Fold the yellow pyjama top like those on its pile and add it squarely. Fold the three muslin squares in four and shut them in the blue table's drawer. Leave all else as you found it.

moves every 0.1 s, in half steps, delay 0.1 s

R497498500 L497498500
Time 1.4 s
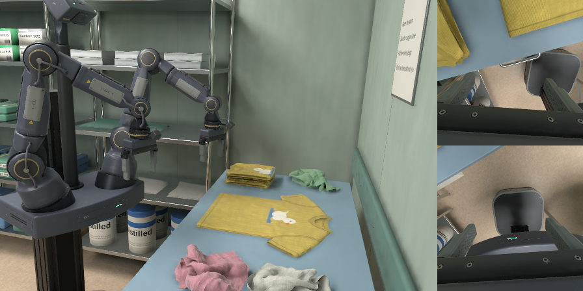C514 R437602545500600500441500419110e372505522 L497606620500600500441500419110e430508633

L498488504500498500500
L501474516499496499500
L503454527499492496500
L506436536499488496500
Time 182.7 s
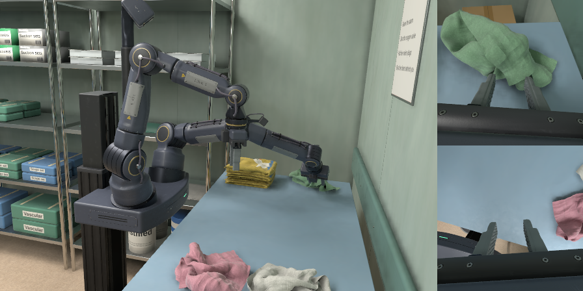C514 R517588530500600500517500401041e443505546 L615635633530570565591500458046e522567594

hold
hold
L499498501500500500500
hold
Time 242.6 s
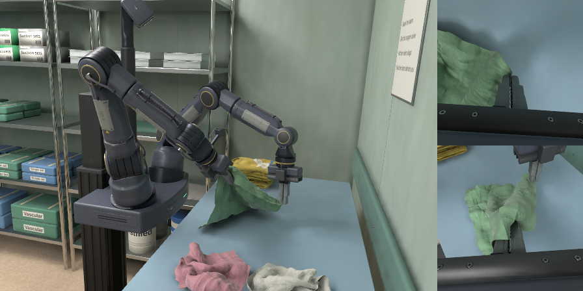C514 R514599528554572544571489431001e419510506 L562622545501599485585491449002e497534589

R471472492483490511500e490478572 L485450533492492500500
R473472495483488508500e497480576 L480450532490492501500
R476470498483486508500e501484578 L479448530491494502500
R479468503484484506500e497490565 L478450529494494503500
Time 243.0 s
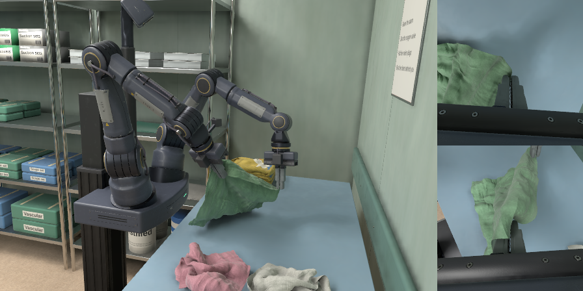C514 R507593525545581537577485438001e417504523 L559611552502598478588488455002e493524598

R477466502483484505500e495494556 L475446529494494503500
R477464502486484505500e496496558 L472446529494494503500
R480462502486484505500e502498561 L473446530494494503500
R480462502484484506500 L472446531496496504500
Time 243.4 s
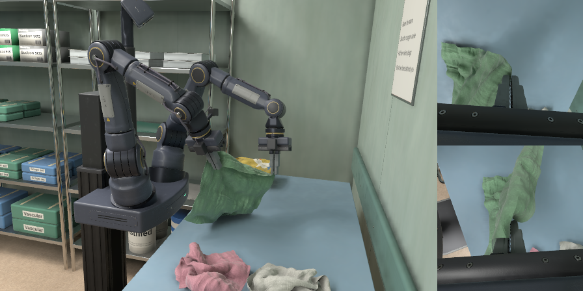C514 R503586525537587532585482450001e416503537 L554600558502597474591487459002e486516606

R480462502484484506500 L469446531496496504500
R480462502486484505500 L468446530494494503500
R480462505484484504500 L465448530493494504500
R480464505483484505500e497506541 L463450531494496505500
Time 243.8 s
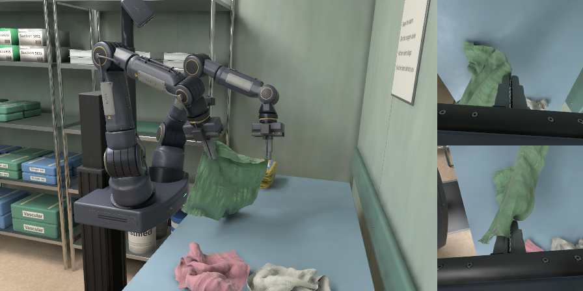C514 R499578526530592525591480463001e415503547 L547588565501595470592488464002e479510616

R481464504484484506500e504506545 L465452533496496504500
R481468504484484506500e501506537 L463454531496494504500
R483470505486484505500e495506524 L462458530496494504500
R483474505486484505500 L461462531494494503500
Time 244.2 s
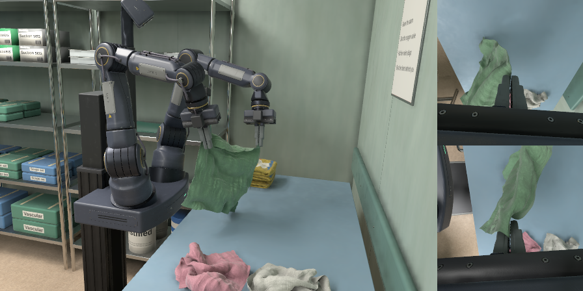C514 R495570526524596516595480476001e414505556 L540578571499594466594489468002e472505627

R481476506486484505500 L458464531494496503500
R483480508486484505500 L456468532496498504500
R483484508488484505500 L455472531495498507500
R484484509491484505500e492504512 L451474529495498507500
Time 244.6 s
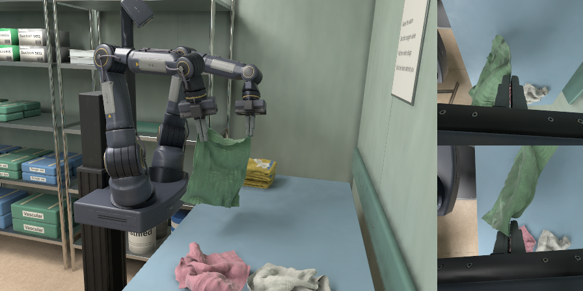C514 R491565528518598508598482492001e411506560 L530570579498592461595491471002e464504643

R484484509493484504500e498504518 L449474531497500506500
R483486511493484504500e498506521 L448476532498500507500
R481486509494486505500e496506520 L446478533497500508500
R483488508494486505500e495504513 L444480530495500507500
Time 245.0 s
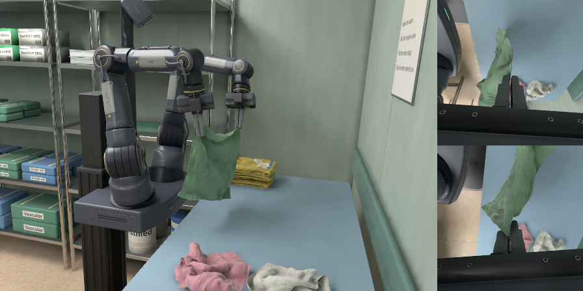C514 R488562529515599504599485503001e410507563 L520565584494591459596494472002e461505655

R484490509493484504500 L442480532497500506500
R483492511491484505500 L441484530497500506500
R483492508491486505500 L441486530497498506500
R487494507496488504500e494504508 L452488525497500506500
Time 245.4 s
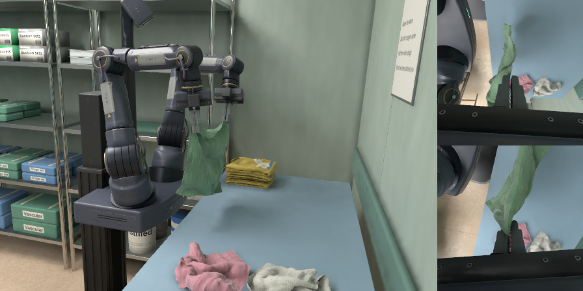C514 R485560531511599500598489515001e409508565 L508561591490589456596497473002e459511673

R488498505497492503500e499506514 L464492517498500504500
R496500501499496501500e500504511 L480498508
R497500500
hold
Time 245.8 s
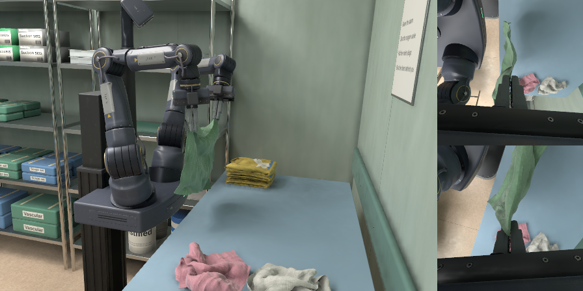C514 R483559533509600498597492521001e408509567 L500560595488588455596499473002e459516682

L499498499
hold
hold
R500500497 L499500496
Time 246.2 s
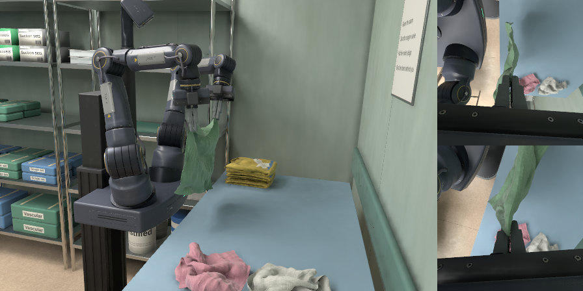C514 R483559533509600498597492521001e408509567 L500560595488588455596500473002e459516682

hold
L499500496
R499500499
hold
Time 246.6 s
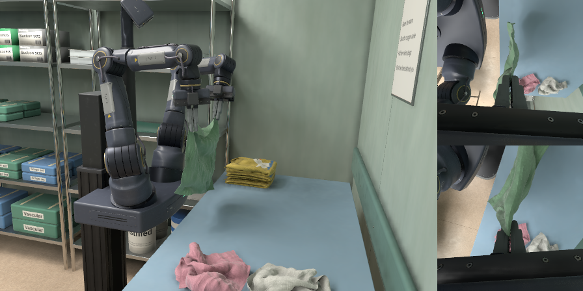C514 R483559532509600498597492521001e408509567 L500560595488588455596500473002e459516682

hold
hold
hold
hold
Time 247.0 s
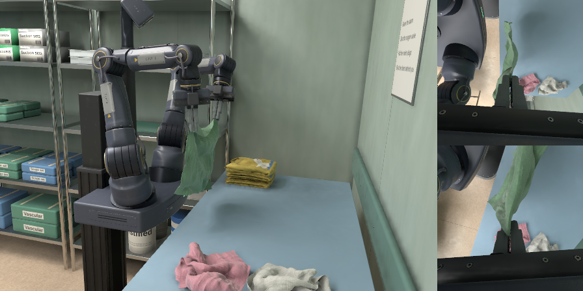C514 R483559532509600498597492521001e408509567 L500560595488588455596500473002e459516682

hold
hold
hold
R492510500500502500500 L493508504
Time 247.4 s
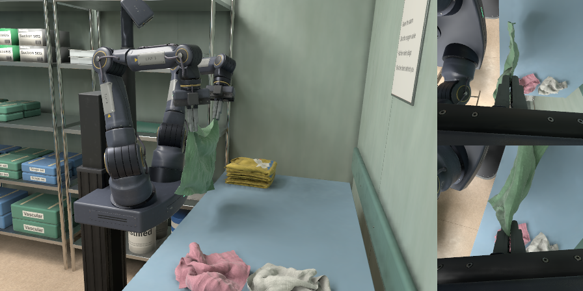C514 R483559532509600498597492521001e408509567 L500560595488588455596500473002e459516682

R484522501500504500500 L488520508e504512519
R482534501500506500500e500512530 L485532511e503516521
R483542499500510503500e506512533 L487540509499500501500e501514521
R487544498500512503500e506508521 L493542510
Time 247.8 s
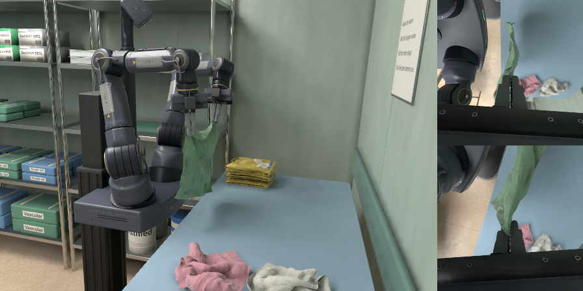C514 R481564532508600498598492518001e407510570 L498564596488588455596499473002e459518685

R494540497501510501500e508504512 L498538507
R506538495501508501500e514498503 L507536502
R517536492500506500500e516490485 L517536495
R527536488501506499500e525486477 L529536490
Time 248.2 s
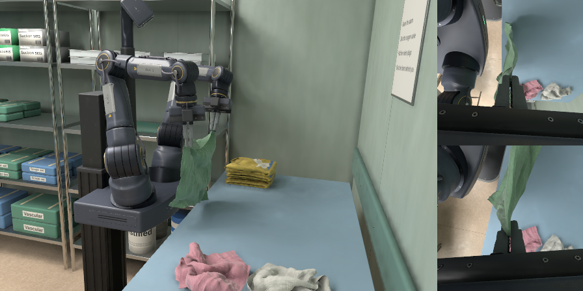C514 R480573532507600498599494511001e409511573 L498573598487588454596500473002e459519687

R536534486501508499500e536486480 L536532486
R537532487500508500500e545488483 L539530486
R536530489500506500500e544490486 L537530487
R534530487e544492486 L534530490
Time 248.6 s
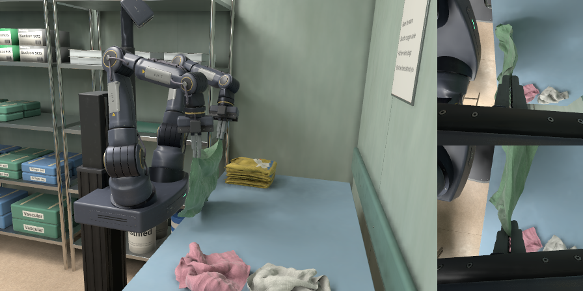C514 R487581530506600498600494505001e417508569 L506580595487588454596500473002e459512676

R532530487501504499500 L532530490
R533528489500506500500 L532530490
R533528489500504500500 L533530489
R532530490500504500500 L534530490
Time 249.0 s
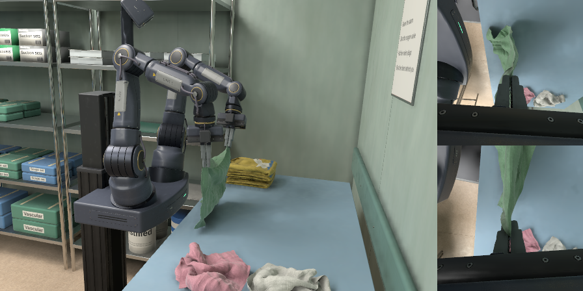C514 R495588527506600498600494502001e427507566 L513587593487588455596500473002e460506659

R532530490500506500500 L533530489
R534528490 L533530489
R534528490501504499500e551508496 L534528490
R534530490501506499500 L534530490
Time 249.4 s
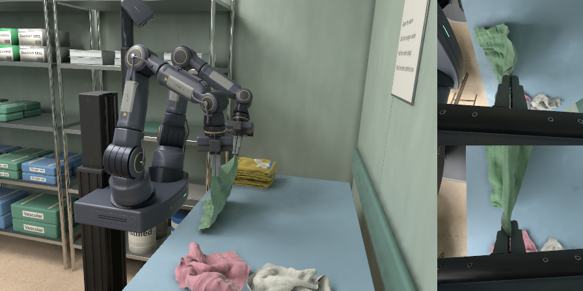C514 R503594525505600498600495498001e438507564 L521594591487588455596500473002e465504642

R534528490500506500500 L533530489
R534526490500504500500 L533528489
R532528490501504501500 L533526489
R533528489 L534526490
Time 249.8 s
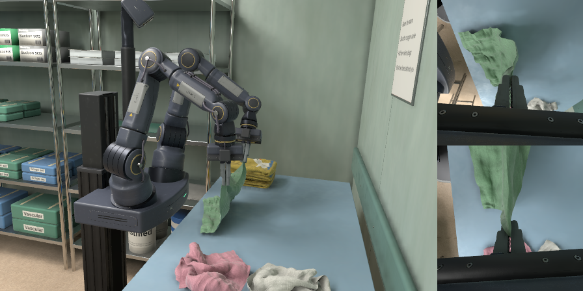C514 R511601523505600498600495495001e449509564 L529601589487588455596500473002e474505631

R536526489500504500500e551518499 L534528490
R536526489500504500500e551522499 L534528490
R534526490500504500500e548522496 L536526489
R534526490500504500500e546522493 L536526489
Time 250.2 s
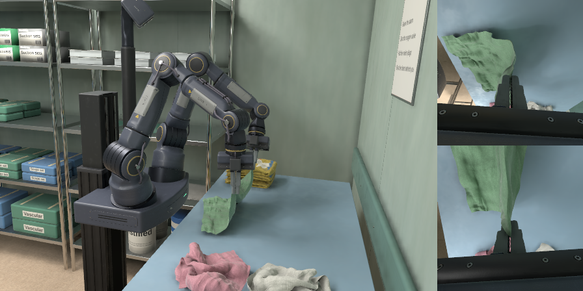C514 R519607521504600498600496492001e460513563 L537607587487588455596500473002e482509624

R536526489500504500500e546524493 L534526490
R536526489500504500500e546526490 L536526489
R534524490500504500500e541524492 L534524490
R529518493e534520493 L527518491
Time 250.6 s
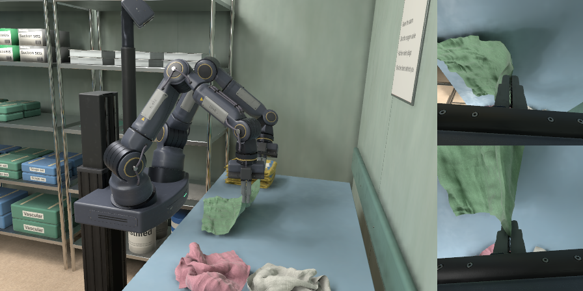C514 R527613518503600498599497489001e470518562 L546613584487588455596500473002e491514618

R519512494501502499500e524516494 L519512494
R507506496e513510496 L509506498
Re506504497
hold
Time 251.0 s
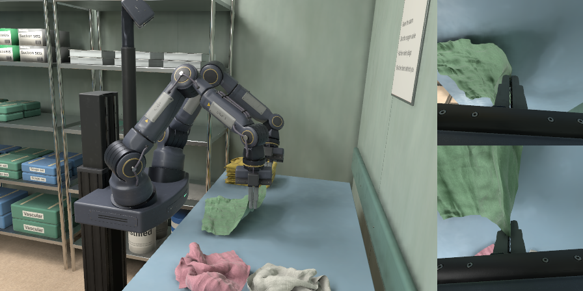C514 R532617517503600499599496488001e475522560 L551617583487588455596500473002e495518616

hold
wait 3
R499496501
hold
hold
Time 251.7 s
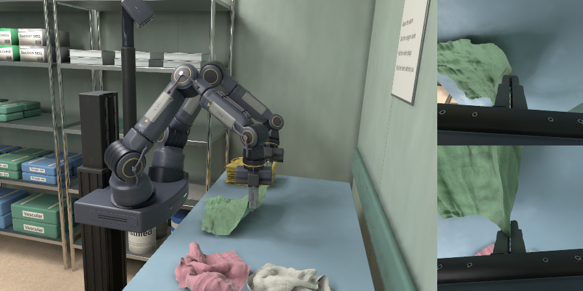C514 R532616517504600499599496488001e475522561 L550617583487588454596500473002e495518616

hold
R501502499 L506500497
R506508497 L514504495501498501500
R511514498500498500500 L524508494501496501500
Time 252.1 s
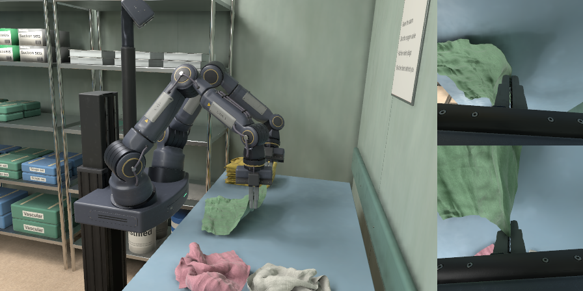C514 R533617517504600499599496488001e475522560 L551617583487588455596500473002e496518615

R511516498 L531510493501496501500
R514516498500496500500 L534512493501496501500
R514518498 L533512491501496501500
R514518498500498500500 L533512491500496500500
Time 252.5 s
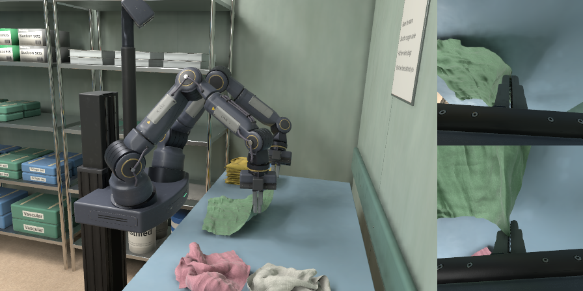C514 R536621517503600499599497490001e478524559 L559620581487588455597502476002e501522613

R514516498500496500500 L533512491500496500500
R514516498 L534512493501496501500
R514516498500498500500 L531510493501496501500
R511514498500498500500 L524508494499496501500
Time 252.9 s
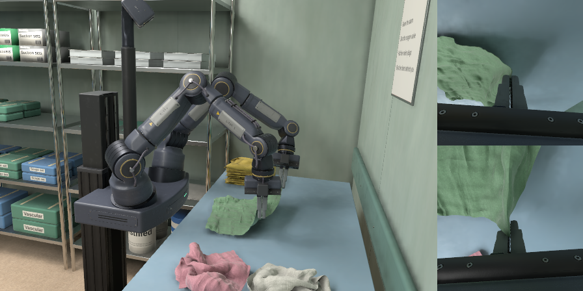C514 R540625516503600499600497492001e482527558 L566623579487589456598504479002e507528610

R507510499500498500500 L517506495500496500500
L510502499
L503500500500500500500
hold
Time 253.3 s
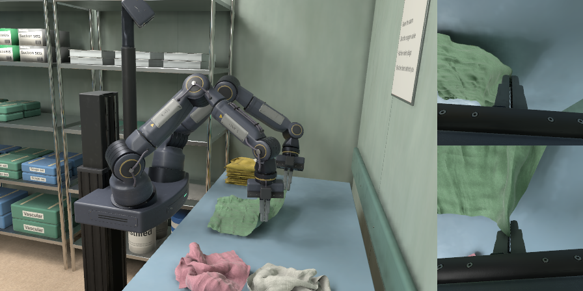C514 R541627516503600499600497493001e484529557 L570624578488589455598504481002e510531609

L497498500
hold
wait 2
R496490498500502500500 L490492501500502497500e492496494
R492482500500506500500 L481484504499504496500
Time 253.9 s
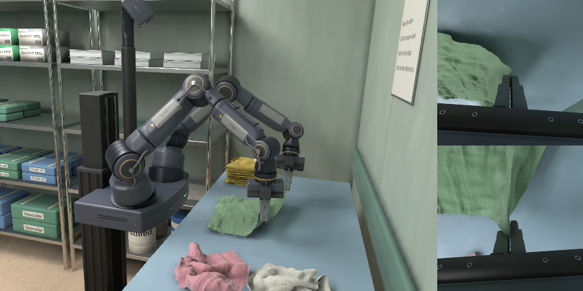C514 R541626516503600499600497493001e484529557 L570624579488589455598504480002e509531609

R484472501500510500500 L472474505497508494500
R480468499500510500500e485486511 L464468506499510493500
R477468499500512500500e484486512 L460470507499510493500
R476472500500512500500e481486509 L460474507498510491500
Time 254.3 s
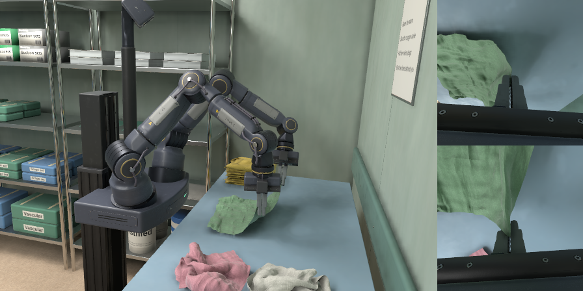C514 R538621515503600499599497486001e481526558 L564618579489589455597499474002e504526611

R474478502500512500500e483488508 L461480508498510491500
R474484502501514499500e484490509 L459484508498512491500
R473492503501516499500 L457492510499512490500
R469498504500518500500 L456498508498514489500
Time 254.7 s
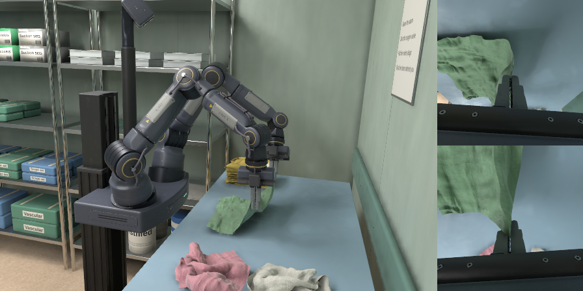C514 R533616516504600499597496476001e477523560 L555615581491588454594492467002e497519615

R464500506501520501500 L454498510496516487500
R464498506501520501500 L454498510498516486500
R462498506500520500500 L454498510498516486500
R460498507500520500500 L454498510499514487500
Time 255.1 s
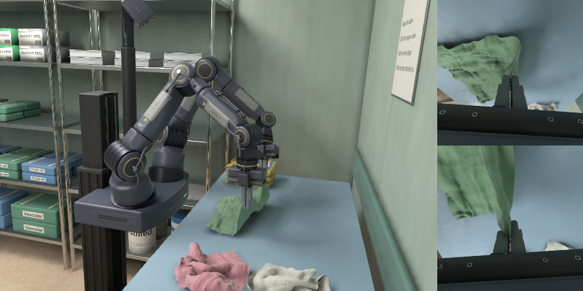C514 R526616517503600499593497463001e473521563 L546615583495588453588482456002e490513620

R460500510500520500500e479494519 L454498510499514487500
R461500508500520500500e481496520 L456500511498516486500
R464500509501518499500e484496518 L459502511496516487500
R467502506501518499500 L460504510498514489500
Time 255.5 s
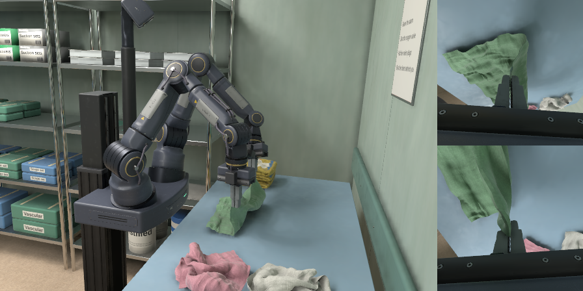C514 R518617519503600499586496449001e468519566 L536615585499588452580472447002e483509627

R467510506501518499500 L459510508499514487500
R469518507501520499500 L460518510499514487500
R470522506501518499500 L463524510499512487500
R471526507503518500500 L464528509499512487500
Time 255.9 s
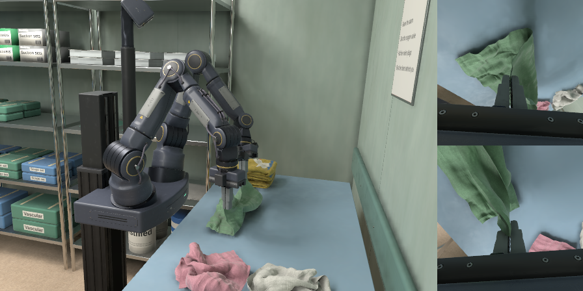C514 R511619520504600499578496437001e465518569 L528618587502587451571465440002e480507634

R471530507501518499500 L464530509499512487500
R470532506501518499500 L466532507499512487500
R470532506501518499500e508508506 L469532507499514487500
R470532506503520500500 L467534509499514487500
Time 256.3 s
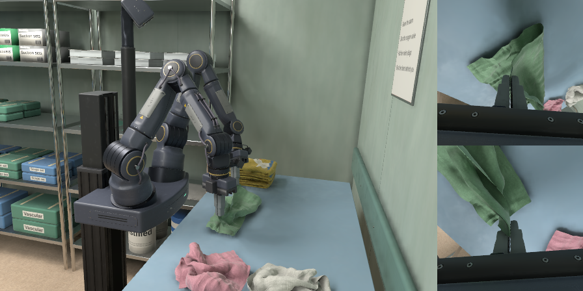C514 R505626521505600500569497427001e465518569 L521625588506587450562458434002e481507638

R473532506503518500500 L469532507501512486500
R474532507503516500500 L470532506502514487500e526512517
R476532506504516499500 L473530506502514487500e533516518
R477532505504516499500 L476530506502512487500e539520521
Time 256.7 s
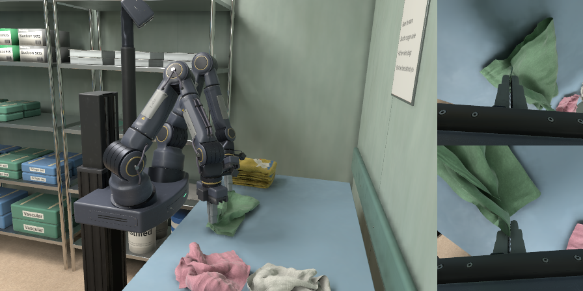C514 R500634523505600502559498419001e467520569 L515632590509586450550453428002e486510642

R481526504503512500500 L479526506502510490500e534518510
R484522504501510499500 L481522504500508492500e524512491
R490514501501506499500 L489514502500506494500e513506485
Le506504492
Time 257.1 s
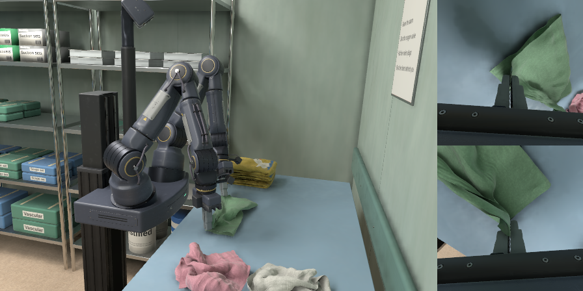C514 R496639524506600503551500414001e470520566 L511638591512586450543450424002e493513644

R497498500500502500500
hold
hold
hold
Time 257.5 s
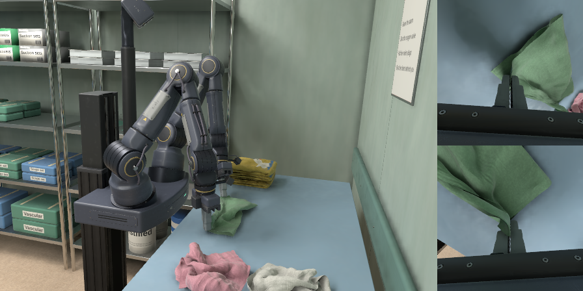C514 R496640523506600503550500414001e471520566 L510638591511586450542450424002e494513643

R501488499500496500500 L501488499
R504476499499490501500 L507476496500498503500
R507470499499488501500 L512468495498496507500
R509468498499486501500 L513468496498496507500
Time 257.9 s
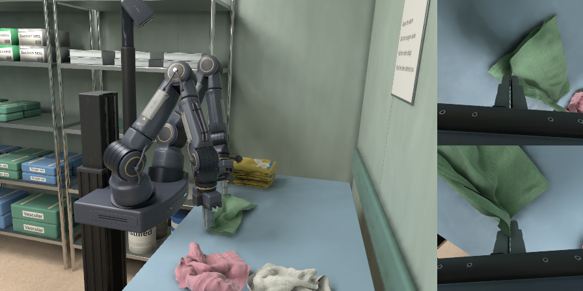C514 R497635523505600503555499417001e468519567 L512634591510586450544451425002e490512647

R509466495499486501500e485496514 L512466495500496508500e460480486
R512460495497484503500 L516460494500494508500
R517456495498480504500 L521456494500494511500
R521456494498478504500 L524456491498494513500
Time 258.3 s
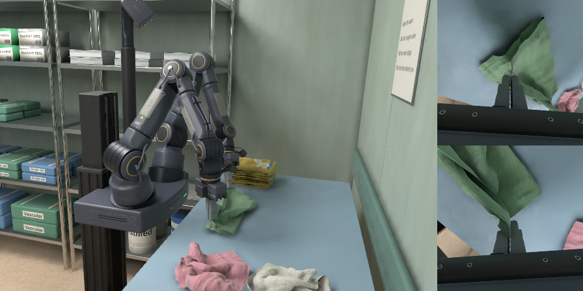C514 R500628523503600502564499423001e465518570 L516627589507586449549453427002e483509645

R523462492497480503500 L526462490500494511500
R524462494497478503500 L529464490500492511500
R524466494497478503500e500500500 L529466490500492511500
R526470490497478503500e506504503 L529470490500494511500
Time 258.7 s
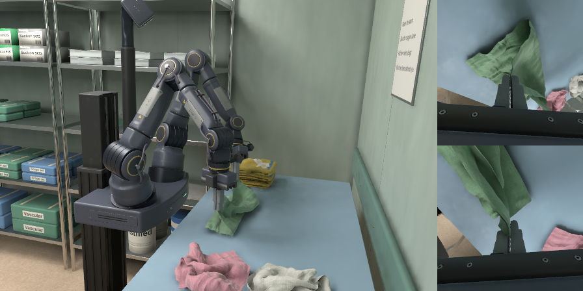C514 R505620521500600500576500435001e462517570 L522619588502586449557457430002e479507642

R529474490494480503500e508506500 L532474490500494511500
R532476490493480504500e510506499 L534476487499494514500
R533476489493478504500e514506501 L537476487499492514500
R536478489493478504500 L539480486501492513500
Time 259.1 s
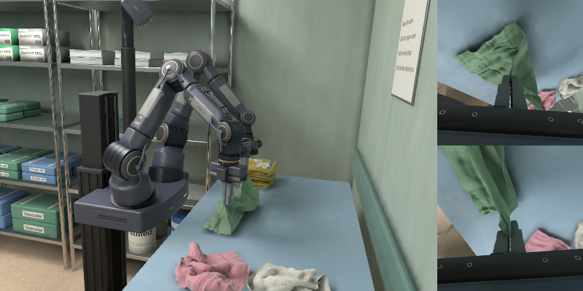C514 R512614519498600496585500447001e464518570 L530613585495586449564463433002e480507638

R540480487491478502500 L542480483501494513500
R542484486491478502500 L545482483501494513500
R543484488494478503500 L546484485501494513500
R536488489494482503500e523514495 L536490489501494510500
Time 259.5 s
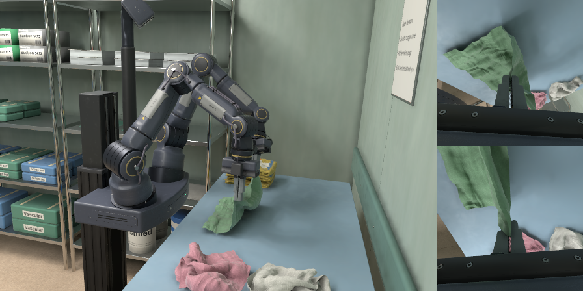C514 R521610516496599490593500463001e468520569 L540609582489585449571471436002e486510632

R524494491496488501500e520514501 L524494491500496508500
R512496495497494500500e511508500 L512496495
R501498499
hold
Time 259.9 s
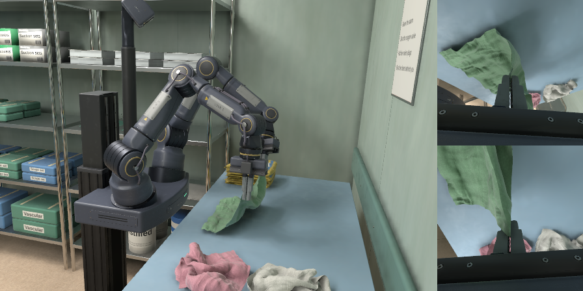C514 R526609515496599487595500470001e471522569 L545608581486585449574475438002e491512628

hold
hold
hold
R506500497502494496500 L504500499500494500500
R513502493503490489500 L513504496503488500500
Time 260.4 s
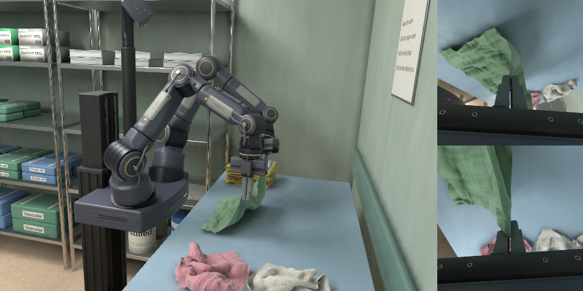C514 R526609515497599487595499470001e471522569 L545608581486585449574474438002e491512628

R520506489505486485500 L521508494504482502500
R527508488505480479500 L527510494504478502500
R532512490507478478500 L530512494503476500500
R529514490508478476500 L530514494503476500500
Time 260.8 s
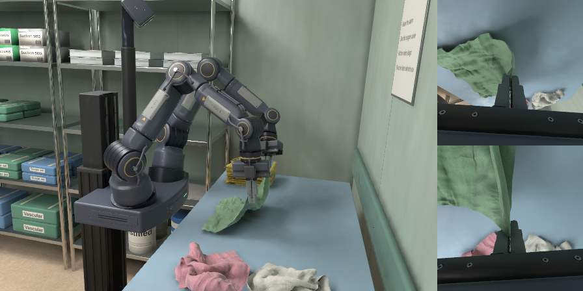C514 R532611513510599491598488482001e470519563 L550610579493586450582477448002e492513626

R529516490508478476500 L530518494503476500500
R532516490507478478500 L529520493504476502500
R532518490507478478500e505496444 L529520493504476502500e508514468
R532518490508478476500 L530520494504476499500
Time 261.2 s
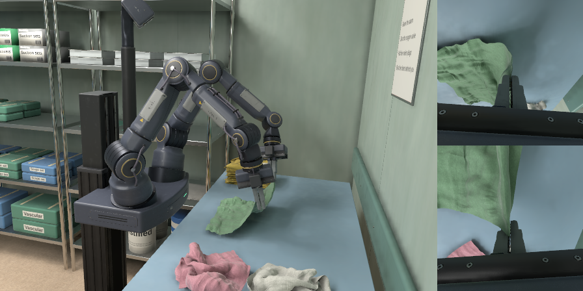C514 R539615511527596500596473497001e470516551 L557614578501587451591479464002e495516622

R532520490508478476500 L530520494504476499500
R530520491505480479500 L529522493503476500500
R530524491502480479500 L529524493501476501500
R532526490501482480500e506514418 L530526494501476501500
